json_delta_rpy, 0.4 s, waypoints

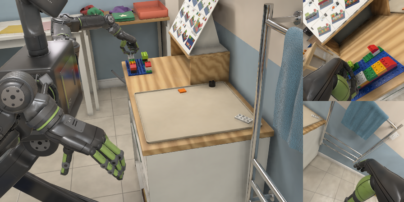R 240 -440 243, 0 0 -100, 100 0 0, 96, tips 15 -12 123, 21 106 124, 4 106 125, -13 107 122, -28 104 102. L 241 748 66, 1 0 -100, -99 -14 -1, 0, tips 18 -37 106, 19 -58 108, 6 -44 73, -10 -40 65, -21 -39 59. Base. Camera 391 -976 679, -3 88 -47, 100 0 -6

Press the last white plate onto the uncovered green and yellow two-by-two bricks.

{"right": {"position": {"x": 0.3, "y": 0.6, "z": 0.1}}, "left": {"position": {"x": 9.4, "y": -14.6, "z": 28.3}, "rotation": {"roll": -0.1, "pitch": 0.0, "yaw": 0.2}, "grip": 0.28, "thumb": {"thumb_x": -1.5, "thumb_y": 19.1, "thumb_z": 0.5}, "index": {"index_x": -2.1, "index_y": -18.1, "index_z": 0.0}, "middle": {"middle_x": 0.0, "middle_y": -0.1, "middle_z": 0.8}, "ring": {"ring_x": 0.0, "ring_y": -0.1, "ring_z": 0.8}, "little": {"little_x": 0.3, "little_y": 0.0, "little_z": 0.1}}}
